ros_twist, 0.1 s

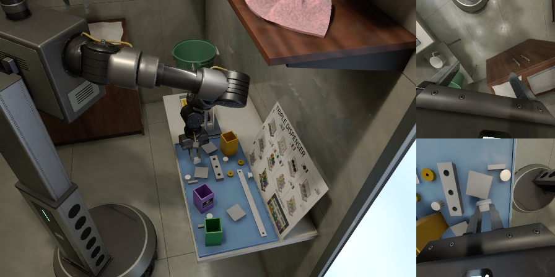R 276 -433 903, -9 -11 -99, -77 64 0, 19. L 541 330 1260, 0 0 -100, 0 100 0, 110. Camera -493 -888 1941, 62 32 -72, 47 -88 1

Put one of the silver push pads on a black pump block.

right_twist: {linear: {x: 0.136, y: 0.123, z: 0.026}, angular: {x: 0.02, y: -0.02, z: 0.69}}
right_gripper: {position: 0.009}
left_twist: {linear: {x: 0.000, y: 0.001, z: 0.000}, angular: {x: 0.00, y: 0.00, z: 0.00}}
left_gripper: {position: 0.110}
